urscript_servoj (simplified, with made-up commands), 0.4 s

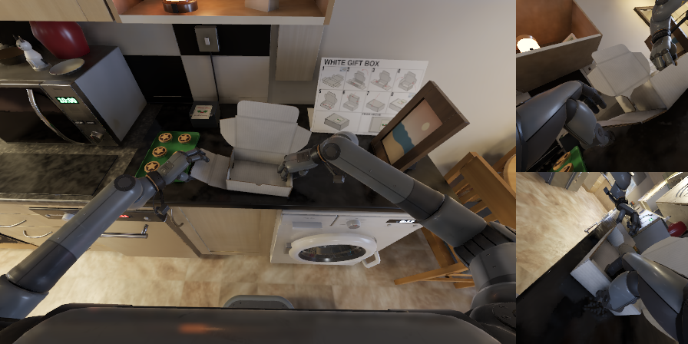R joints 29 52 -40 108 83 -57 -52, 530 -108 32, 18 9 -98, 2 100 9, 3, tips 16 41 121, 25 61 124, 6 60 122, -13 42 56. L joints -8 53 -11 116 114 -17 -66, 541 209 74, 56 -47 -69, -54 43 -73, 47, tips 17 -15 124, 26 -78 125, 6 -79 124, -13 -40 67. Torso joints 756. Base. Head 1 52. Camera 119 2 590, 61 1 -79, 1 -100 0
right: servoj([0.5066, 0.9008, -0.6960, 1.8808, 1.4433, -0.9956, -0.9052])
right: rq_move(247)
right: set_thumb([0.016, 0.041, 0.121])
right: set_index([0.025, 0.061, 0.124])
right: set_middle([0.006, 0.060, 0.122])
right: set_ring([-0.013, 0.042, 0.056])
left: servoj([-0.1481, 0.9260, -0.1846, 2.0210, 1.9980, -0.2918, -1.1460])
left: rq_move(130)
left: set_thumb([0.017, -0.015, 0.124])
left: set_index([0.026, -0.078, 0.125])
left: set_middle([0.006, -0.079, 0.124])
left: set_ring([-0.013, -0.040, 0.067])
set_torso([0.756])
set_base([0.000, 0.000, 0.0000])
set_head([0.0142, 0.9139])

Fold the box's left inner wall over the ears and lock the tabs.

right: servoj([0.5292, 0.8763, -0.7433, 1.8404, 1.4042, -1.0195, -0.8828])
right: rq_move(255)
right: set_thumb([0.020, 0.065, 0.109])
right: set_index([0.024, 0.046, 0.119])
right: set_middle([0.006, 0.048, 0.118])
right: set_ring([-0.013, 0.042, 0.057])
left: servoj([0.2750, 1.3969, -0.6842, 2.1750, 2.1429, 0.1083, -0.9119])
left: rq_move(131)
left: set_index([0.026, -0.079, 0.124])
set_torso([0.755])
